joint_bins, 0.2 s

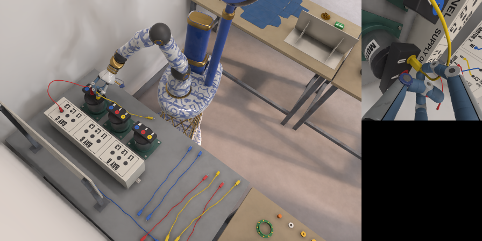R joints 30 18 -43 133 99 49 -133, 364 -362 185, 75 -24 -62, 59 -19 78, 15, tips 0 28 100, 10 3 142, -9 2 141. Torso joints 511. Base. Camera 1003 319 1488, -47 -13 -87, -42 91 8

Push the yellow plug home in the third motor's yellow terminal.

128 128 128 128 127 128 129 1 128 128 130 128 128 128 128 128 128 128 128 128 128
